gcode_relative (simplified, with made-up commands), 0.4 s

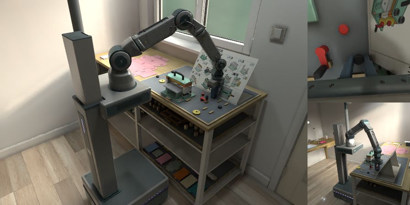R 577 -261 32, 1 0 -100, 100 -1 1, 24. Base. Camera -490 -985 738, 53 67 -52, 78 -63 -2

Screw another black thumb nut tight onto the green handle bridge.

G91 G1 X-1.2 Y0.3 Z9.4 A-0.1 B-0.2 C0.5 S0.2
